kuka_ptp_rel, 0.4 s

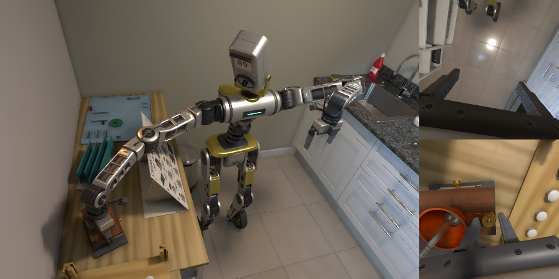R joints 93 72 -105 29 -78 85 -155, 357 -710 123, 0 0 -100, 93 36 0, 35. L joints 131 45 -101 108 -57 98 -117, 365 172 343, 0 0 -100, 0 100 0, 110. Torso joints 480. Base. Camera 946 -612 1047, -68 33 -66, 36 93 8

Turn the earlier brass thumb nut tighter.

R: GRIP(15.2)
